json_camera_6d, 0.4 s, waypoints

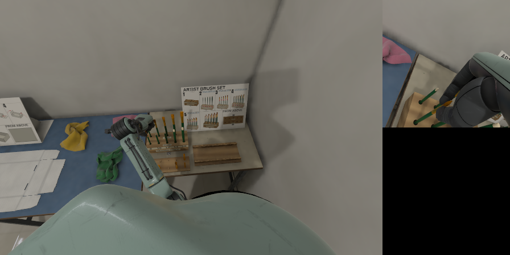R -242 25 862, 4 54 84, 16 -83 53, 0, tips 19 44 148, 22 67 150, 8 53 79, -13 50 70. Base. Head 40 54. Camera 1677, 0 -58 -81
{"arm": {"position": [-0.242, 0.025, 0.862], "rotation": [-0.986, -0.119, 0.118, 0.164, -0.833, 0.529], "gripper": 0.000, "thumb": [0.019, 0.044, 0.148], "index": [0.022, 0.067, 0.150], "middle": [0.008, 0.053, 0.079], "ring": [-0.013, 0.050, 0.070]}, "base": [0.000, 0.000, 0.000], "head": [0.692, 0.951]}

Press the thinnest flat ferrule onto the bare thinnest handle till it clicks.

{"arm": {"position": [-0.242, 0.025, 0.862], "rotation": [-0.986, -0.119, 0.118, 0.164, -0.833, 0.529], "gripper": 0.003, "thumb": [0.019, 0.039, 0.148], "index": [0.021, 0.072, 0.150], "middle": [0.008, 0.052, 0.083], "ring": [-0.013, 0.049, 0.073]}, "base": [0.000, 0.000, 0.000], "head": [0.690, 0.951]}
